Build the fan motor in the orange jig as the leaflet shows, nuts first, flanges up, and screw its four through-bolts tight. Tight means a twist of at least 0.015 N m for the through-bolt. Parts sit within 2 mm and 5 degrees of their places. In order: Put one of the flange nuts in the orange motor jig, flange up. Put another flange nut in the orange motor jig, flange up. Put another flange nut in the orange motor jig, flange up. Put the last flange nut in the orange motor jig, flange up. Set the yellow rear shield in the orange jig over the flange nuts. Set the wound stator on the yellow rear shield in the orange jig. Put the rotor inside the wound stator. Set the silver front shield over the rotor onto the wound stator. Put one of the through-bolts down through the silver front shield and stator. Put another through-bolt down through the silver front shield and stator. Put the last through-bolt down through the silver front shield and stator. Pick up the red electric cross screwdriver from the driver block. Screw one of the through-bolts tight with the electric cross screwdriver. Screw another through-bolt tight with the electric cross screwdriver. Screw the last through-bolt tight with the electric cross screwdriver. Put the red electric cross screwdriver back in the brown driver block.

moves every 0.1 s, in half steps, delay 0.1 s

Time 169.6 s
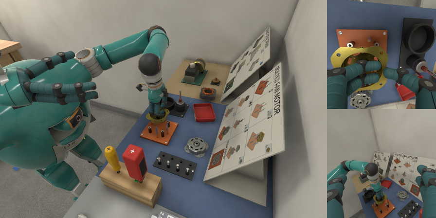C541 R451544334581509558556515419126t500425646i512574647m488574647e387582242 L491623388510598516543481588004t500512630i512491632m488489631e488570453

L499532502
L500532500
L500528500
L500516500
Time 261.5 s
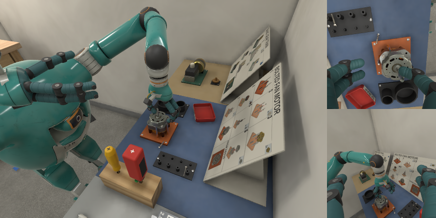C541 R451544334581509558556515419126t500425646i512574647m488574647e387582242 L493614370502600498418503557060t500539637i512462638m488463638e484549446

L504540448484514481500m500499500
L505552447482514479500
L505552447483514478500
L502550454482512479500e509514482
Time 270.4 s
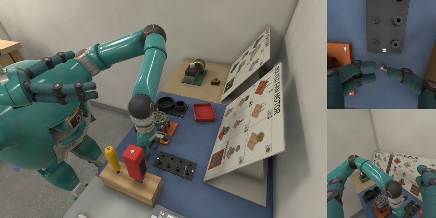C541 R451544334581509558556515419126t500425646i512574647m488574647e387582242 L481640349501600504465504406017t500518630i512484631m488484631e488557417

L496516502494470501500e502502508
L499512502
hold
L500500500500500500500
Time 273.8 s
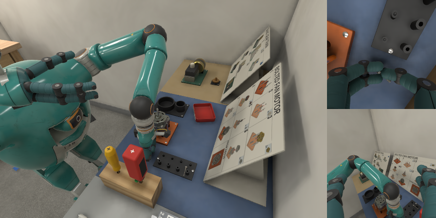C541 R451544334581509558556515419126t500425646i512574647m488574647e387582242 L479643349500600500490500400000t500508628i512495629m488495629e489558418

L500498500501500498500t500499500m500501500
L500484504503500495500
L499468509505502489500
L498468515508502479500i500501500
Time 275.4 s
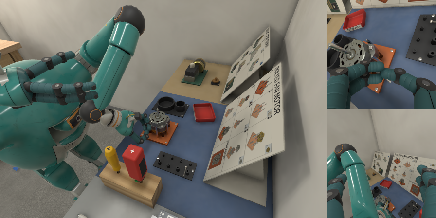C541 R451544334581509558556515419126t500425646i512574647m488574647e387582242 L479626365567568529498542409000t500507628i512496630m488495630e471538395

L498484522521504470500
L498482522521502470500
L498484522521502470500m500502499
L498484522522504472500
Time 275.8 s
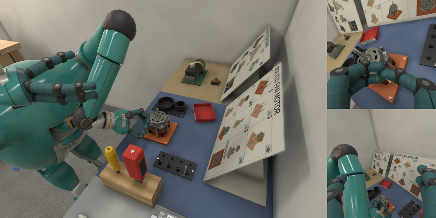C541 R451544334581509558556515419126t500425646i512574647m488574647e387582242 L479623369579549536505553415000t500507628i512496630m488495630e466538387

L498484522522504472500
L498484522522504472500
L498486522521502473500
L498496518517502480500
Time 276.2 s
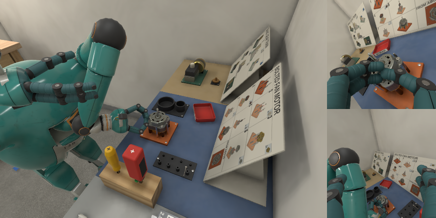C541 R451544334581509558556515419126t500425646i512574647m488574647e387582242 L479618375589523540517565426000t500507628i512496630m488495630e459542375

L500508512512502489500
hold
L499504502501500498500
hold
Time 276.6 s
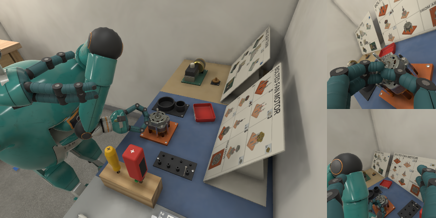C541 R451544334581509558556515419126t500425646i512574647m488574647e387582242 L479619377590515540520568429000t500507628i512496630m488495630e457545372

hold
L503506499503498499500e487502490
L503512499505498496500e478506479
L501514498506500494500e476514474
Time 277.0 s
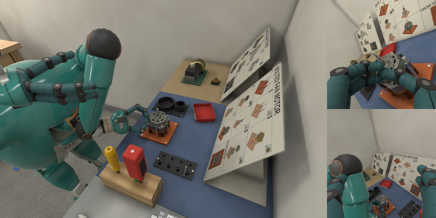C541 R451544334581509558556515419126t500425646i512574647m488574647e387582242 L479620377590514541521569430000t500507628i512496630m488495630e456546371

L501512498505502496500e482514479
L502508501e486504489
L502504501e493502496
hold
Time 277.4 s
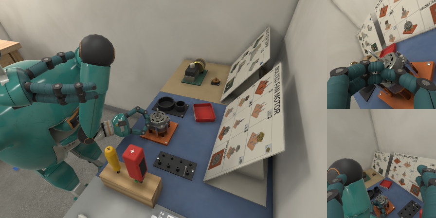C541 R451544334581509558556515419126t500425646i512574647m488574647e387582242 L479622377591511540522570432000t500507628i512496630m488495630e452548367

hold
L498502499
L498502496
L499502497
L500502500
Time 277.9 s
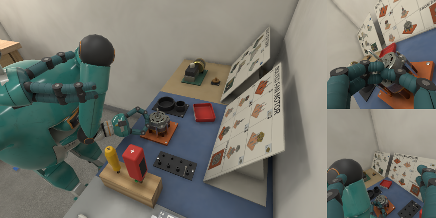C541 R451544334581509558556515419126t500425646i512574647m488574647e387582242 L479623376591511540522570432000t500507628i512496630m488495630e452548366

L501502503
L501502503
L502504501
L502506501
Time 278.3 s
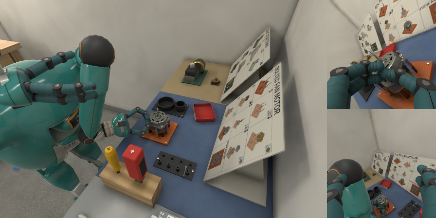C541 R451544334581509558556515419126t500425646i512574647m488574647e387582242 L479623377591511540522570432000t500507628i512496630m488495630e452548366

L500506500
L498506499m500503499
hold
hold
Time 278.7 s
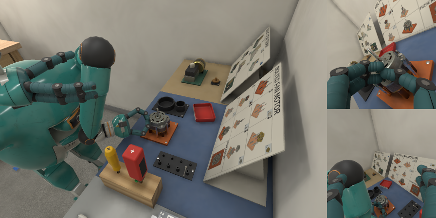C541 R451544334581509558556515419126t500425646i512574647m488574647e387582242 L479624377591511540522570432000t500507628i512496630m488495630e452549366

hold
L500502500
L500498500
hold
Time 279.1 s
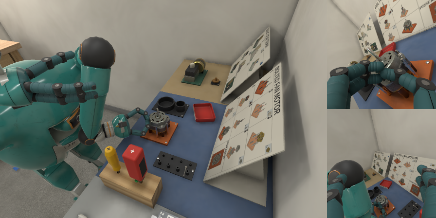C541 R451544334581509558556515419126t500425646i512574647m488574647e387582242 L479624377591511540522570432000t500507628i512496630m488495630e452549366

L502500501501498498500t500499500
L502500501
L502500501500500500500
Lt500498499
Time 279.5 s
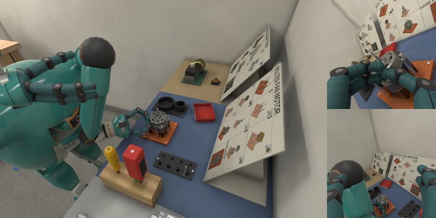C541 R451544334581509558556515419126t500425646i512574647m488574647e387582242 L479624377591510541523570433000t500507629i512496630m488495630e452549366

hold
hold
L497500501
hold
L497498501
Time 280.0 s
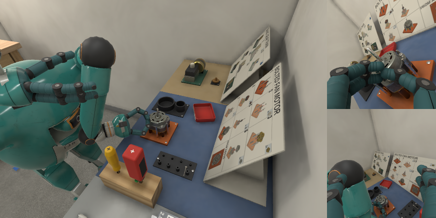C541 R451544334581509558556515419126t500425646i512574647m488574647e387582242 L479624377591510541522570432000t500507629i512496630m488495630e452549366

hold
L500500500
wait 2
L502502501
hold
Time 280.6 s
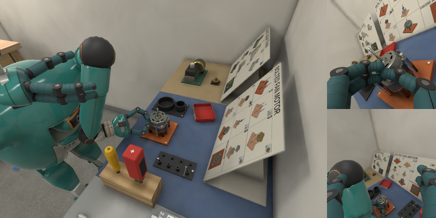C541 R451544334581509558556515419126t500425646i512574647m488574647e387582242 L479624377591510541523570432000t500507629i512496630m488495630e452549366

L501502503
L501502503
L502504501
L500504500
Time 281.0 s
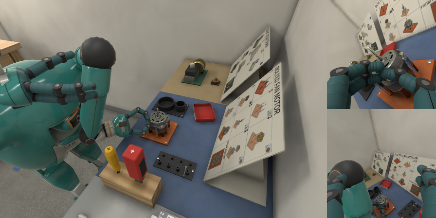C541 R451544334581509558556515419126t500425646i512574647m488574647e387582242 L479624377591510541523570432000t500507629i512496630m488495630e452549366

hold
hold
L500502500
L500504500i500500501m500503498
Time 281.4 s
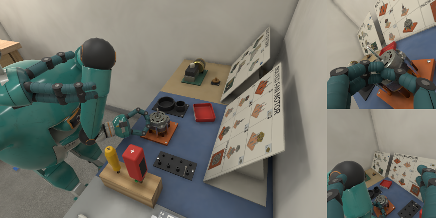C541 R451544334581509558556515419126t500425646i512574647m488574647e387582242 L479625377591510541523570432000t500507629i512496630m488495630e453550366

L501504498
L501504498i500501499m500502499
Li500501499
hold
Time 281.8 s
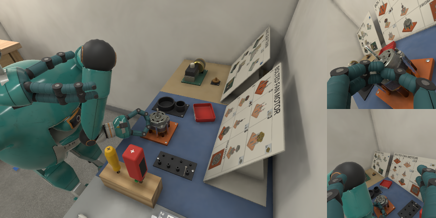C541 R451544334581509558556515419126t500425646i512574647m488574647e387582242 L479625377591510541523570432000t500507629i512497630m488495630e453551365

Lt500499499
hold
Lm500501499
Lt500499500m500501500
Lt500501500i500499500m500499500
Lt500502500i500497500m500498500
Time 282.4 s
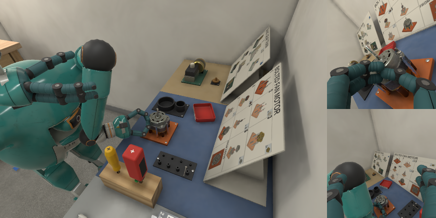C541 R451544334581509558556515419126t500425646i512574647m488574647e387582242 L479625377591510541522570432000t500507629i512496630m488495630e453551365

Lt500504500i500496500m500496500
Lt500505500i500495500m500495500
Lt500510500i500491500m500491500
Lt500510502i500492501
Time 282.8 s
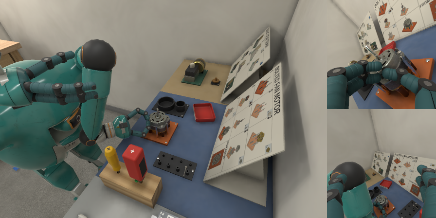C541 R451544334581509558556515419126t500425646i512574647m488574647e387582242 L479625377591510541522570432005t500512628i512491630m488490630e453551365

Lt500508502
Lt500506502
hold
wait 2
L492496497t500508501i500495500m500495500
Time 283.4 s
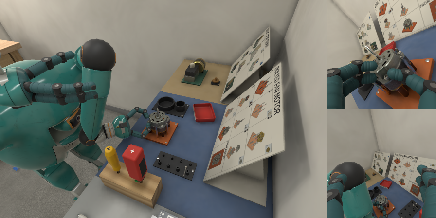C541 R451544334581509558556515419126t500425646i512574647m488574647e387582242 L479625377591510541522570432016t500519629i512485630m488485630e453550366

L483490494t500518501i500486500m500487500
L478476491t500520504i500479506m500479506e495488504
L477464488t500516512i500478515m500478515e500478512
L487458483498500503500t500514515i500484514m500484514
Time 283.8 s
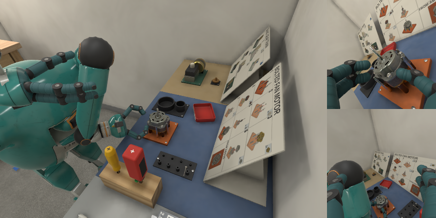C541 R451544334581509558556515419126t500425646i512574647m488574647e387582242 L475622375591511541522570432049t500536632i512470634m488470634e451549366

L500460477496502507500i500492508m500492508
L521480470488506519500i500494503m500494503
L539502468482508529500
L549514467481510535500m500497501
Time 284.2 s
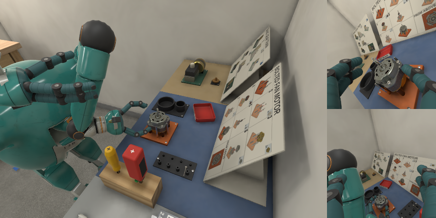C541 R451544334581509558556515419126t500425646i512574647m488574647e387582242 L479616369590526536511567426075t500548646i512455646m488455646e456539376

L552516466483510539500e567486582
L553514464486510538500
L553516467487510539500
L550516465489512540500
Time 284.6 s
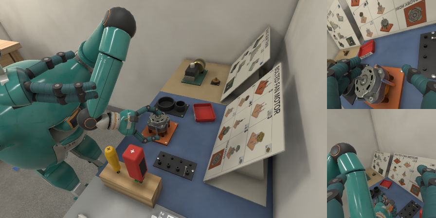C541 R451544334581509558556515419126t500425646i512574647m488574647e387582242 L490620361580554526488558419076t500547646i512454646m488454646e469537393

L550514465492512540500e558528576
L553514464495510539500e554536569
L556516467498510541500
L553516464500512542500
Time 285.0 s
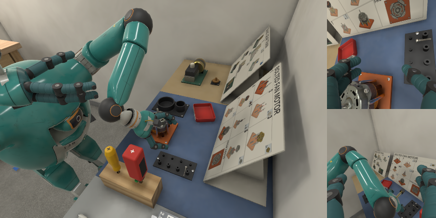C541 R451544334581509558556515419126t500425646i512574647m488574647e387582242 L499623355565574519468548418076t500547646i512454646m488454646e478541404

L553516464501510540500
L553516464503510540500
L553516464508512540500
L552516462511512540500
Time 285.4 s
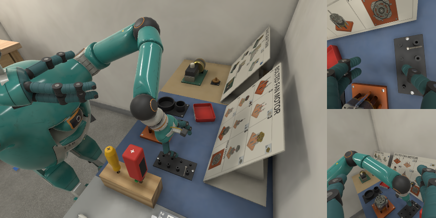C541 R451544334581509558556515419126t500425646i512574647m488574647e387582242 L510627347541590517449537422076t500547646i512454646m488454646e483549408

L549518462511510535500
L535522474509508524500
L520522487504504512500
L510514495
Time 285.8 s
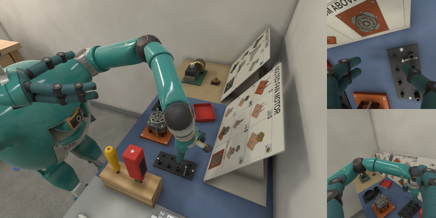C541 R451544334581509558556515419126t500425646i512574647m488574647e387582242 L519632341520596522436529429076t500547646i512454646m488454646e484562398

L503506499500500500500
hold
hold
L501512498
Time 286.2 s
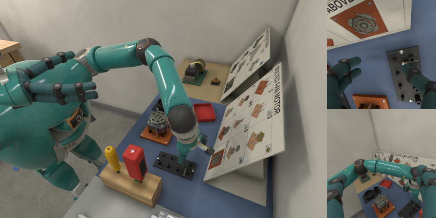C541 R451544334581509558556515419126t500425646i512574647m488574647e387582242 L519633340519596522436529429076t500547646i512454646m488454646e485563397

L499522497
L499524497
L501516498
L500510500
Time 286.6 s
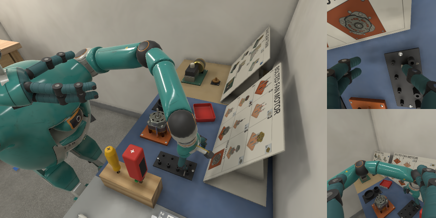C541 R451544334581509558556515419126t500425646i512574647m488574647e387582242 L519637340520596521436529429075t500547646i512454646m488454646e485565396

hold
hold
hold
L502504504t500502500
L504502509
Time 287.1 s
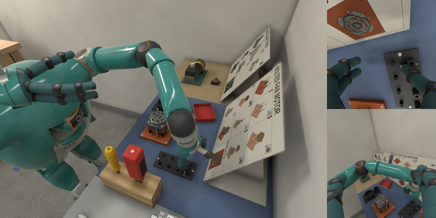C541 R451544334581509558556515419126t500425646i512574647m488574647e387582242 L519637340519596521436528429075t500546645i512454646m488454646e485565397

L504502512t500502500
L507502516
L507502519
L508504521
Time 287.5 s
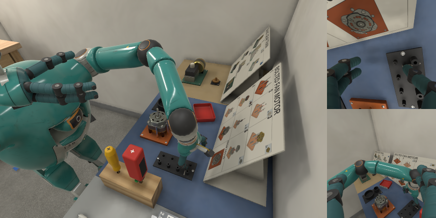C541 R451544334581509558556515419126t500425646i512574647m488574647e387582242 L520637342519596521436529428077t500548645i512454646m488454646e486564399

L507504523t500499500
L508504521
L508504521
L509504520
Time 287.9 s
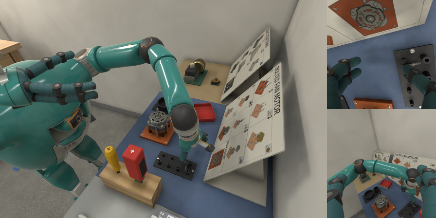C541 R451544334581509558556515419126t500425646i512574647m488574647e387582242 L521637346519596521436529428077t500548645i512454646m488454646e487564402

L508504517t500499501e501492510
L507504516t500498501
L505506515
L506506513t500499500
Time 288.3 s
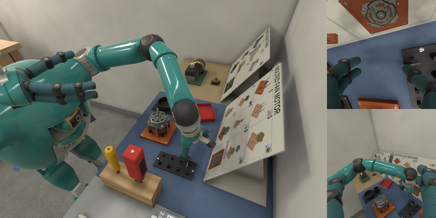C541 R451544334581509558556515419126t500425646i512574647m488574647e387582242 L523637350519596521436529428076t500547646i512454646m488454646e488562406

L506506513
L508508514
L507506516t500501500
L509506520
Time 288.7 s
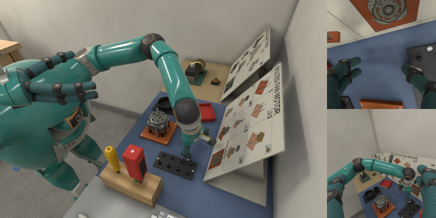C541 R451544334581509558556515419126t500425646i512574647m488574647e387582242 L524637352519596521436529428075t500547646i512454646m488454646e488562407

L510506522
L510506522
L507500516
L506498513
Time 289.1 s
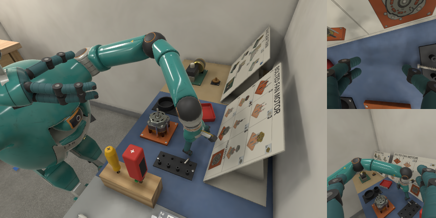C541 R451544334581509558556515419126t500425646i512574647m488574647e387582242 L526639357519596521436529429076t500547646i512454646m488454646e489562412

L504498509
hold
hold
hold
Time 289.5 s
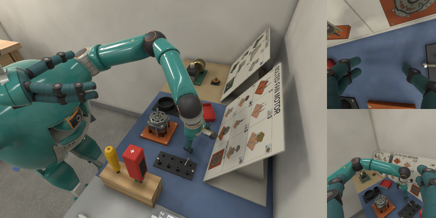C541 R451544334581509558556515419126t500425646i512574647m488574647e387582242 L526638358520596522436529429076t500547646i512454646m488454646e489562413

L496486488
L491476476
L486480465
L484492464
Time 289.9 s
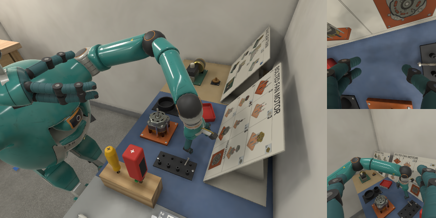C541 R451544334581509558556515419126t500425646i512574647m488574647e387582242 L525635355520596521436529429076t500547646i512454646m488454646e488561409

L486502470
L490510478
L495516490
L498516496
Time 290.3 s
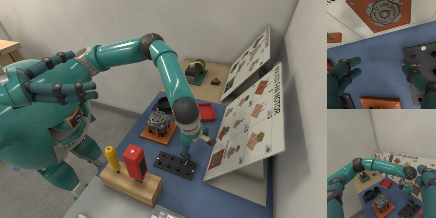C541 R451544334581509558556515419126t500425646i512574647m488574647e387582242 L522636349520596522436529429076t500547646i512454646m488454646e487562405

L500510500
hold
Lt500501500
hold
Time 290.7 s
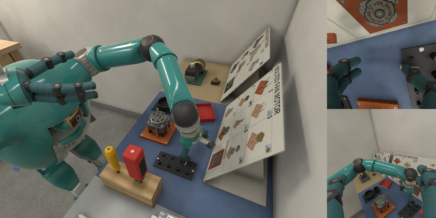C541 R451544334581509558556515419126t500425646i512574647m488574647e387582242 L522637349520596521436529429075t500546645i512454646m488454646e487563405

hold
L502504504t500502500
L503504507
L506506509
L507506511
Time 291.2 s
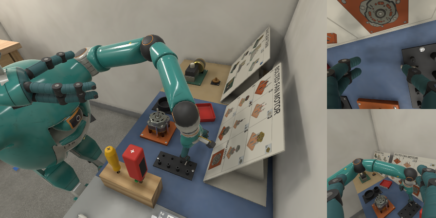C541 R451544334581509558556515419126t500425646i512574647m488574647e387582242 L523637349519596521436529429077t500548645i512454646m488454646e488563406

L508508514
L509508515
L510508518t500498500
L510508518
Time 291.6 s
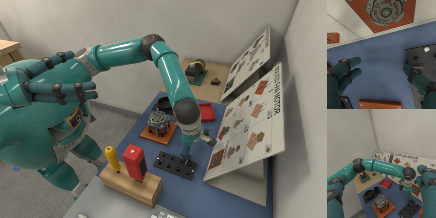C541 R451544334581509558556515419126t500425646i512574647m488574647e387582242 L524638352519596521436528428077t500548645i512454646m488454646e488563408

L508506517
L509506515t500500501
L511506516
L509508515t500498501
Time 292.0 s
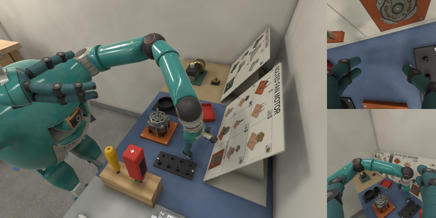C541 R451544334581509558556515419126t500425646i512574647m488574647e387582242 L526638354519596521436528428078t500549645i512454646m488454646e489563410

L507508511503500499500
Lt500498500
hold
hold
